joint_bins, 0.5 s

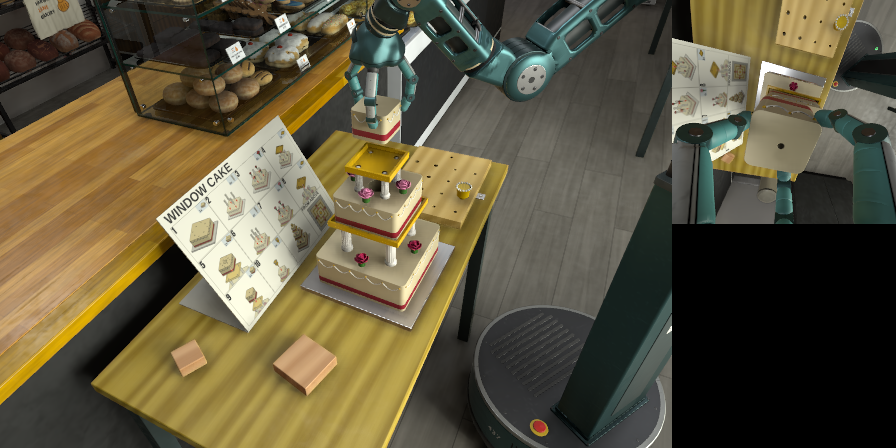R joints -73 44 94 -35 -109 -143, 287 462 345, 0 0 -100, -96 -26 0, 79, tips 0 -47 152, 42 24 153, -41 24 153. Torso joints 796. Base. Camera -416 917 782, 68 -33 -65, -49 -87 -7

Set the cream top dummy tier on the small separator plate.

107 132 110 122 131 149 110 128 128 128 128 128 128 128 128 128 128 128 128 128
